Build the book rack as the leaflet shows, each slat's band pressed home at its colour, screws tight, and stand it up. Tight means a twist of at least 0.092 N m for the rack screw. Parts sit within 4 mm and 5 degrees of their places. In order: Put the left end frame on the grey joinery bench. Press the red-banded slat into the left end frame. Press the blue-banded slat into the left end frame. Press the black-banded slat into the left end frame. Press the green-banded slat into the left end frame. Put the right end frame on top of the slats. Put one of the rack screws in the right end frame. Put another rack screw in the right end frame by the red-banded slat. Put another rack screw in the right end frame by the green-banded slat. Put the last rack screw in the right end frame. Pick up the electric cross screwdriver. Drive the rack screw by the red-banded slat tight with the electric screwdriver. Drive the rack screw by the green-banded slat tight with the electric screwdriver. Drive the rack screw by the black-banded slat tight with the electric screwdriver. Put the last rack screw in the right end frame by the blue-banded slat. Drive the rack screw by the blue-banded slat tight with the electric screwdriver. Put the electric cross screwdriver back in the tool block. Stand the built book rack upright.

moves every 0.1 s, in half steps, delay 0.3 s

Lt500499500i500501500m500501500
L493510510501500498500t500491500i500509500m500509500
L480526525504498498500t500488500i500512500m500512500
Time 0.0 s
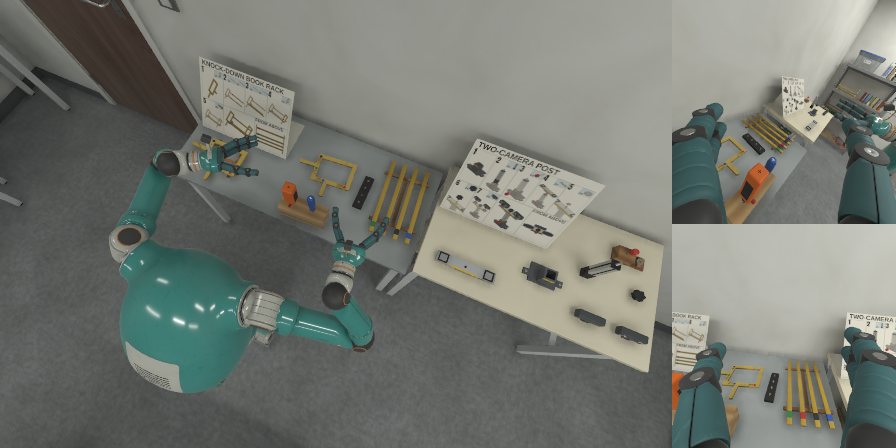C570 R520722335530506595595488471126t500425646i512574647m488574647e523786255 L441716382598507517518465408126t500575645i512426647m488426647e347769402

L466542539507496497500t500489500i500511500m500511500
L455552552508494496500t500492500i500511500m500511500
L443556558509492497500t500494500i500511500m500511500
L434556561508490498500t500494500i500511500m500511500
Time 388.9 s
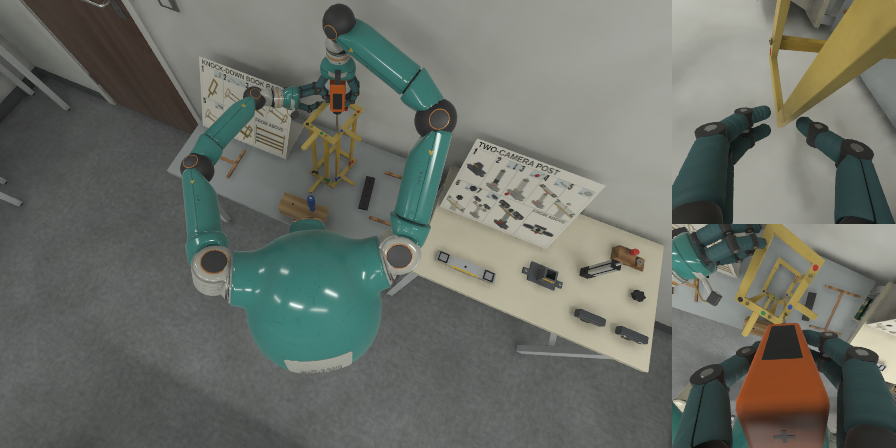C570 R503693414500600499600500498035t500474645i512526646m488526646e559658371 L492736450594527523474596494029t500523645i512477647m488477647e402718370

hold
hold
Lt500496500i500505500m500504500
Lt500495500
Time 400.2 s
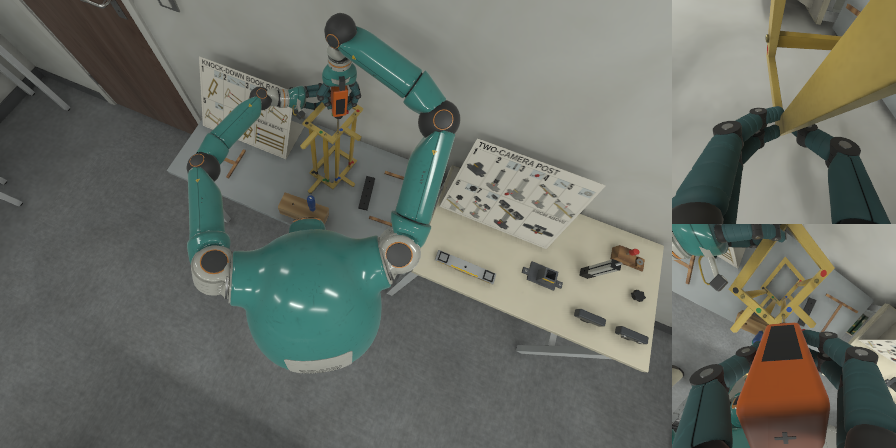C570 R505697414500600499599500517035t500473645i512526645m488526646e562662372 L496737451593526524474596495003t500511644i512492646m488490645e405719371

hold
R500500500 Lt500471483i500520489m500527486
hold
Li500516491m500527485
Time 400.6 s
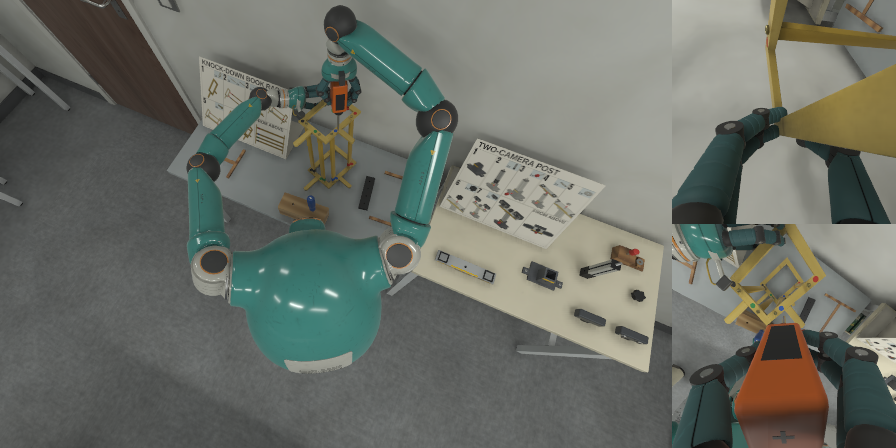C570 R504693414500600499599500517035t500473645i512526645m488526646e560660372 L495737451593526524474596495001t500510644i512496645m488489645e405719371

hold
Li500514492m500528485
Lt500484492i500507496m500515493
Lt500500499i500501500m500501500
Lt500501500i500499500m500499500
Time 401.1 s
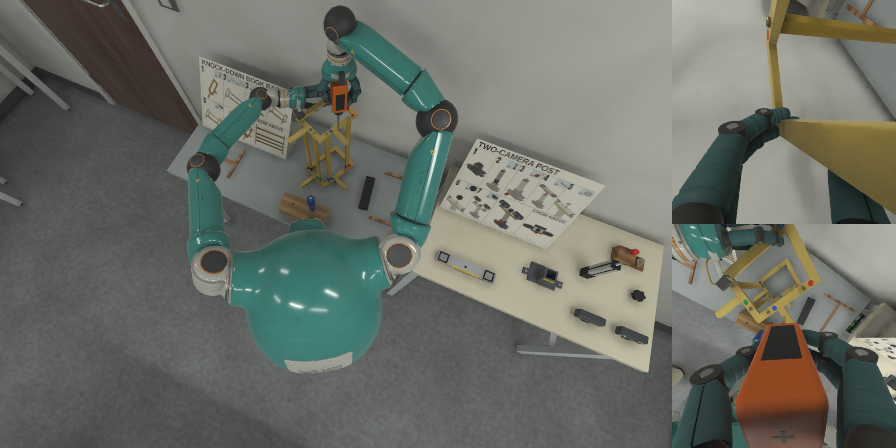C570 R504693414500600499599500517035t500473645i512526645m488526646e560660372 L495737451593526524474596495000t500510644i512499644m488489645e405719371

Lt500502500i500498500m500497500
Lt500502500i500496500m500496500
Lt500507500i500486501m500491501
Lt500517500i500476501m500485501
Lt500514500i500480501m500489500
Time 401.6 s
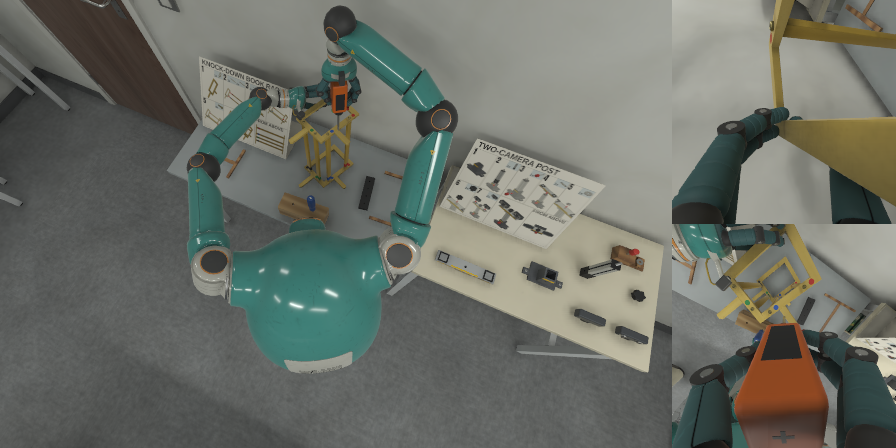C570 R504694414500600499599500517035t500473645i512526645m488526646e560660372 L495737451593526524474596495004t500514645i512497644m488487646e405719371

Lt500508500i500487501m500493500
hold
hold
hold
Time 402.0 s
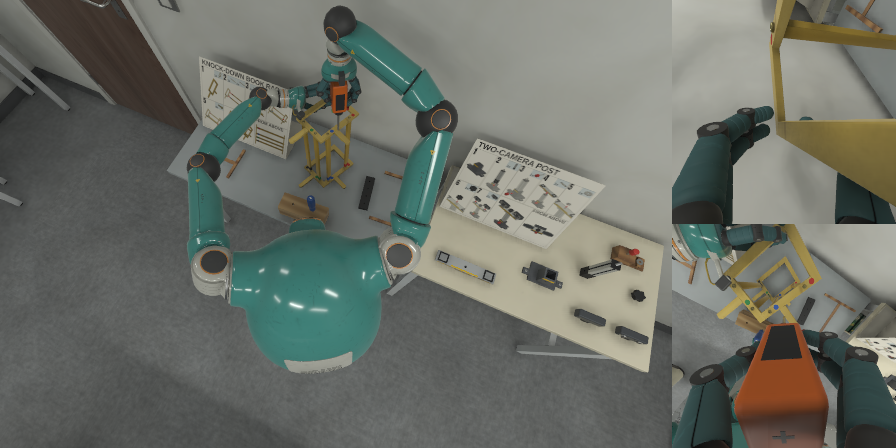C570 R504694414500600499599500517035t500473645i512526645m488526646e560660372 L495737451593526524474596494034t500527645i512477646m488475646e405719371

R505476496502500501500 L478500504
R513458492502500504500e508476478 L454500510
R535472478507504515500e560478461 L440498512
R559500463512506525500e617500450 L440500510
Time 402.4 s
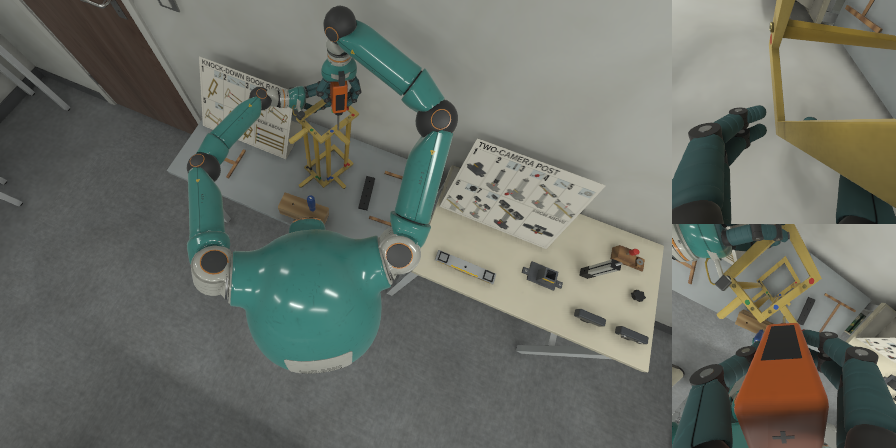C570 R504693414500600499599500517035t500473645i512526645m488526646e560660372 L495737451594526523474596494040t500529645i512473646m488473646e405719371

R578514450516510530500 L437506503496498499500
R583512443516512530500 L431502491489496495500
R576516438512518528500 L424508472480494491500
R567514437512524525500 L419510459472492488500
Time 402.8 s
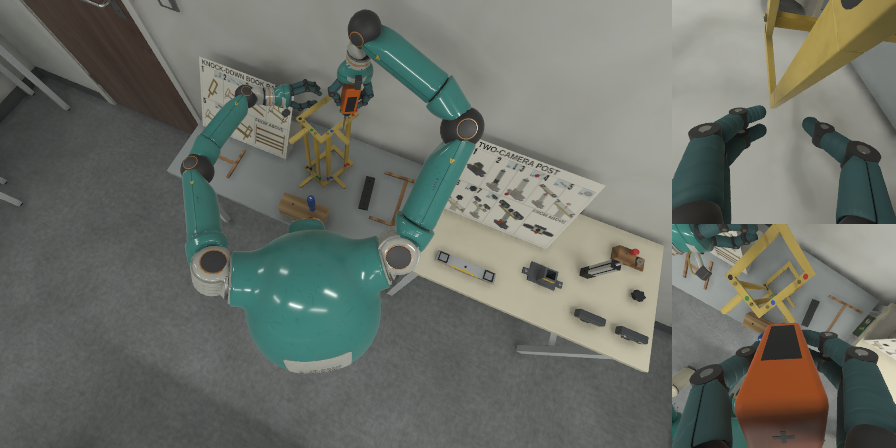C570 R514690408487599506598512514035t500473645i512526645m488526646e573658365 L482737453593526524474596494040t500529645i512472646m488473646e401719370

R557514442508528520500 L419510452467490487500
R545516448504532515500 L420512447467490487500
R529518462502534511500 L421516448467492487500
R516520472502536508500 L422520451469492486500
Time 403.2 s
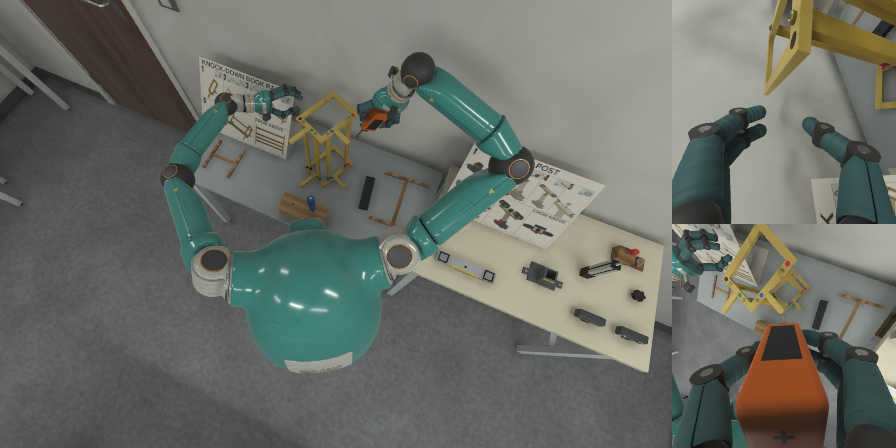C570 R530693395469593521595531501035t500473645i512526645m488526646e602666346 L465739446594524525482595476040t500529645i512472646m488473646e387720363

R508522481501536506500 L421524448469490486500
R502522487499536504500 L424526445467492487500
R495522489499536504500 L426526442469494488500
R491526492498538503500 L427530437469492488500
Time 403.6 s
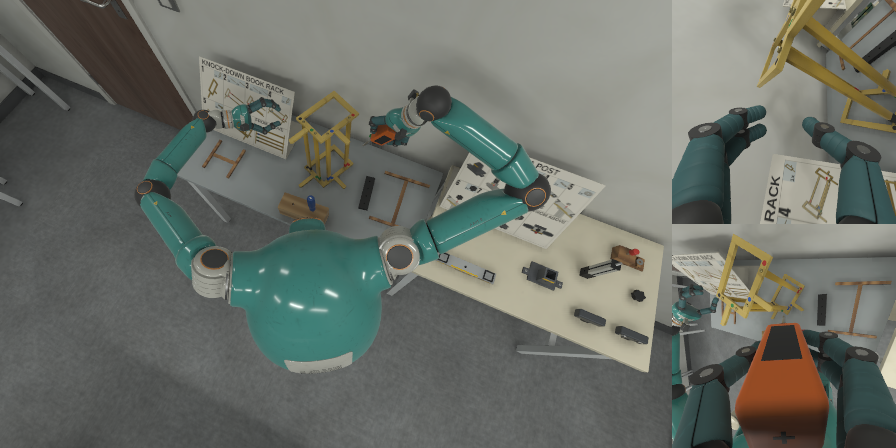C570 R535698388468589531589540477035t500474645i512526645m488526646e612673333 L447743435594521527495588452040t500529645i512472646m488473646e370722351

R486530495498538503500 L429532434467494487500
R481532499498536503500 L431530431467494487500
R478532500495536504500 L434528430466494489500
R476534500495538504500 L435528429466496489500
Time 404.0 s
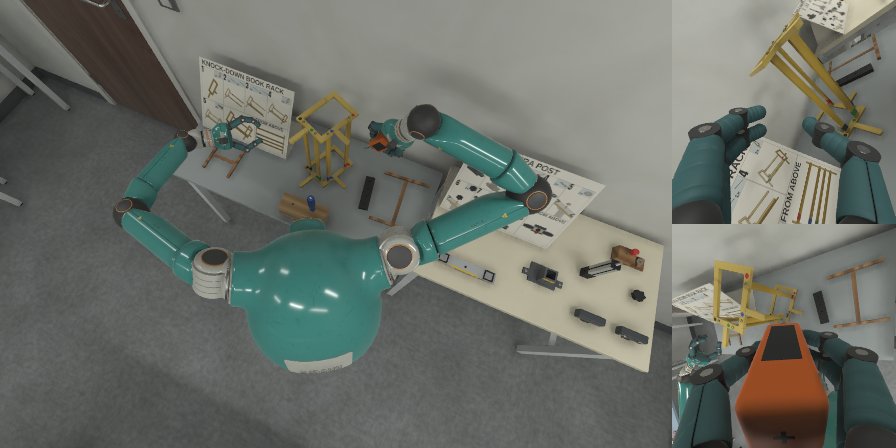C570 R534704386475589539577542453035t500473645i512526645m488526646e613674332 L431749421594519529506573432040t500529645i512472646m488473646e358722336

R469538503495538504500 L439526429465496491500
R463542504493536503500 L443522427466496493500
R461542504493536503500e451474554 L449516429466498493500
R456544504491536503500e444474556 L458510434465500495500
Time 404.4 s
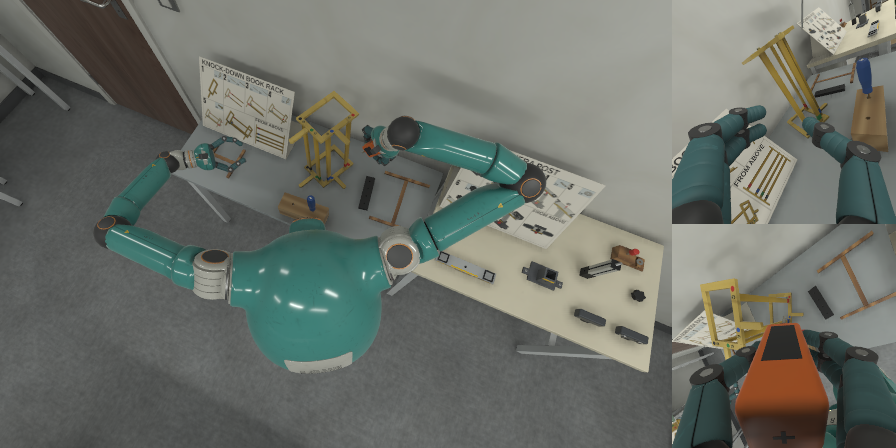C570 R529712386484589542560542432035t500474645i512526645m488526646e609672338 L417755405594518528515553417040t500529645i512472646m488473646e350719322

R449544504491536503500e435476562 L466504440466500496500
R443548505491536503500e429480565 L472498445465500498500
R437550503488536504500e420488567 L481496453467500499500
R431550501485534504500e415492563 L486492461471500500500
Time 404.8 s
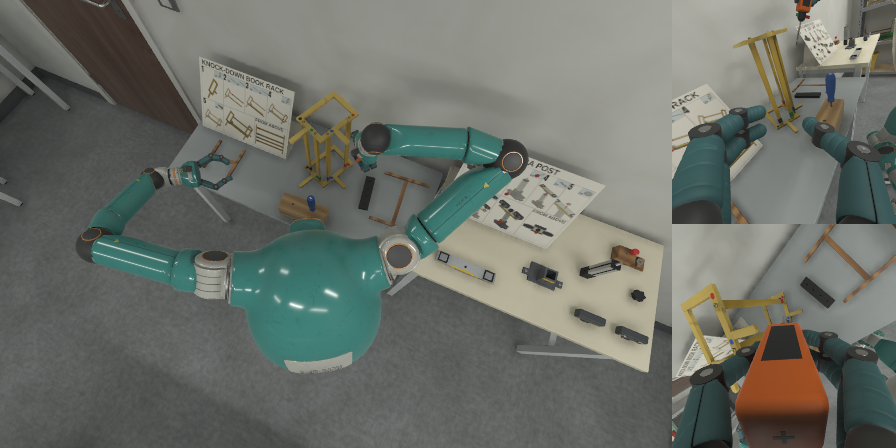C570 R520722387494592539538539416035t500473645i512526645m488526646e599666350 L406758390594521525519528406040t500529645i512472646m488473646e346712310

R423550498484532506500 L490492469478500500500
R416552498484532506500 L495496479486502500500
R412554498484532506500 L498500489
R407548497484530506500 L498498499498500499500
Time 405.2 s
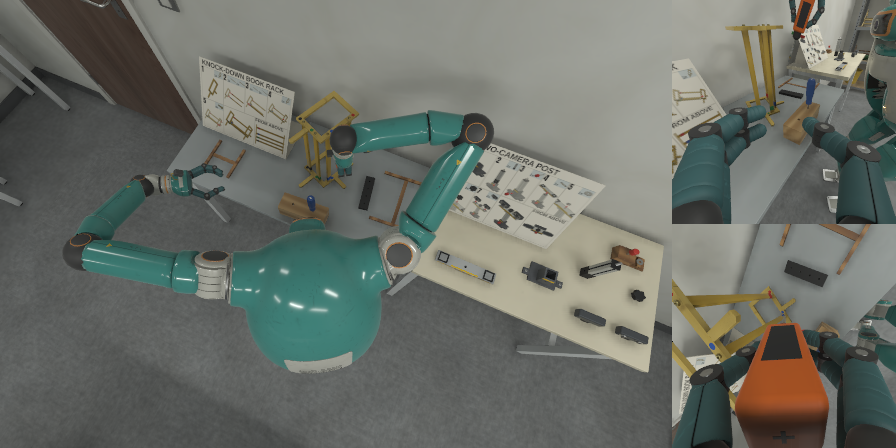C570 R505734388501595530513530405035t500473645i512526645m488526646e581663365 L402757380594525521520505402040t500529645i512472646m488473646e346705304

R406546496481528506500e405526536
R407546497481528506500e409530530
R413542496481526506500e421534523
R423540496483524508500
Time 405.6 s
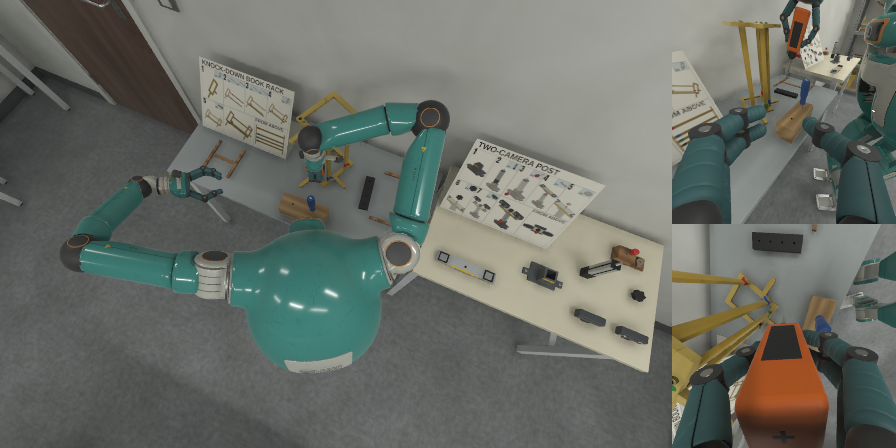C570 R485746386503599516488517402035t500473645i512526645m488526646e558667377 L402756378595526519520500402040t500529645i512472646m488473646e346703303

R441532498489516505500
R458534498493510503500 L501502498
R477536499
R493534500499502502500
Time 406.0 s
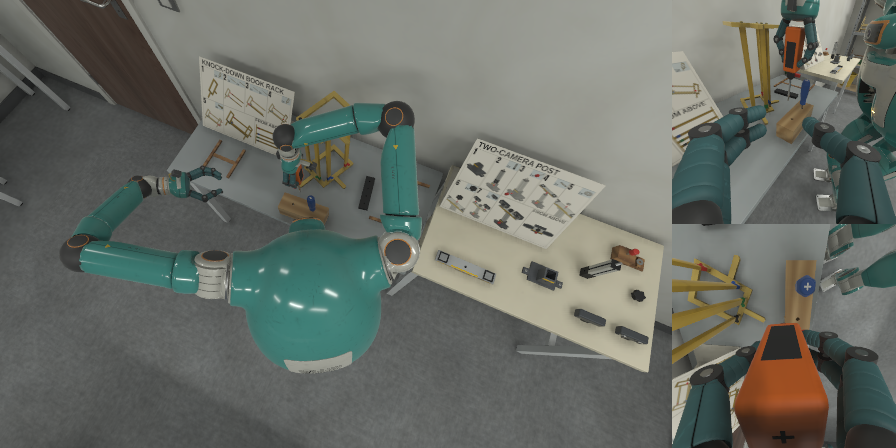C570 R467755386500600503469502405035t500473645i512526645m488526646e540675382 L402756378595526519520500402040t500529645i512472646m488473646e346703303

R498520499
R500504500
hold
hold
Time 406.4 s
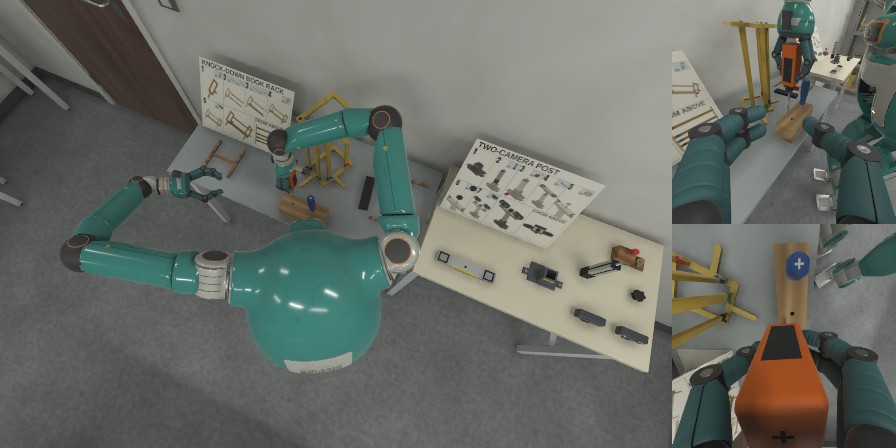C570 R462763385500600500466500406035t500473645i512526645m488526646e533681384 L402757378595526519520500402040t500529645i512472646m488473646e346703303

hold
R496504485
R490512472502500501500
R490516476
R495516487
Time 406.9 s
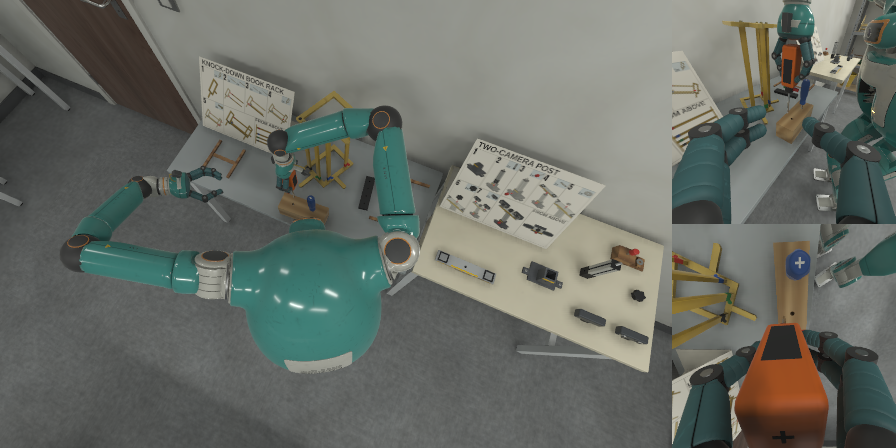C570 R462764385499600500466500406035t500473645i512526645m488526646e533681384 L402757378595526519520500402040t500529645i512472646m488473646e346703303

hold
hold
R500498500
hold
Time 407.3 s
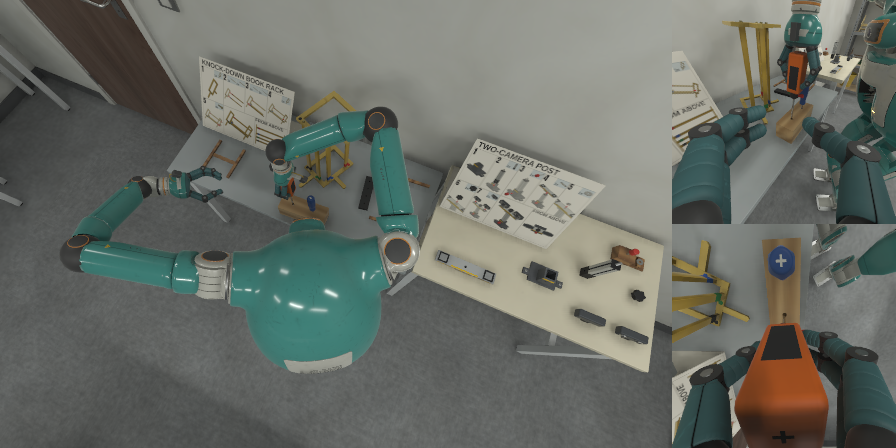C570 R461767380499600501466500406035t500473645i512526645m488526646e531682384 L402757378595526519520500402040t500529645i512472646m488473646e346703303

hold
R500502500
R500508500
R498510499
R498508499
R500508500498500499500
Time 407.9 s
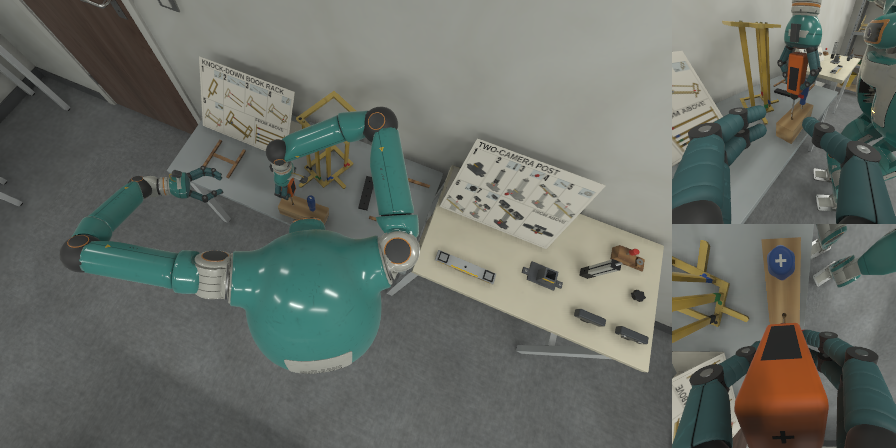C570 R461768380499600501466500406035t500473645i512526645m488526646e531683384 L402757378595526519520500402040t500529645i512472646m488473646e346703303

hold
hold
hold
R501514498
